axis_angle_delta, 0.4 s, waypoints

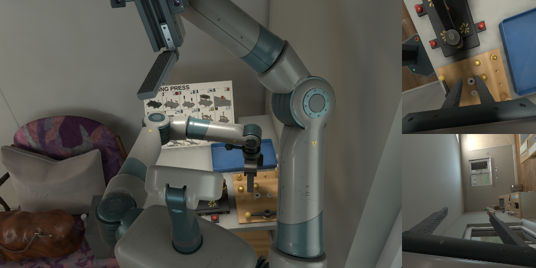R -2 -7 1904, -93 -35 8, 1 -25 -97, 128. L 614 94 950, -1 0 -100, 93 37 -1, 38. Base. Camera -316 -307 2119, 63 41 -66, 49 -87 -7

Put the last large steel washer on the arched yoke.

right position: -0.1 0.0 0.0
left position: 1.4 -2.5 -5.1; rotation: -0.25 -0.97 -0.03 0.6
base: 0.0 0.0 0.0
